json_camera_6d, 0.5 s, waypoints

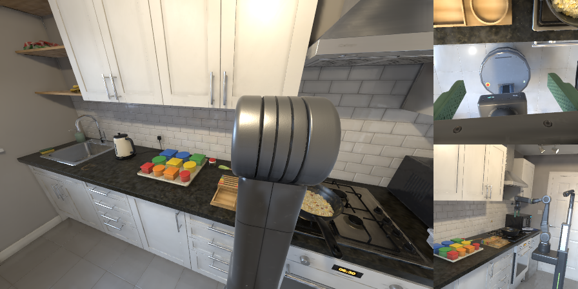R 216 81 587, 0 92 40, 96 11 -25, 110. Base. Camera 690, 0 -92 -40
{"arm": {"position": [0.216, 0.081, 0.587], "rotation": [0.271, -0.387, 0.881, 0.963, 0.109, -0.248], "gripper": 0.110}, "base": [0.000, 0.000, 0.000]}

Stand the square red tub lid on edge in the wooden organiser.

{"arm": {"position": [0.217, 0.081, 0.586], "rotation": [0.271, -0.388, 0.881, 0.963, 0.109, -0.248], "gripper": 0.110}, "base": [0.013, 0.046, 0.001]}
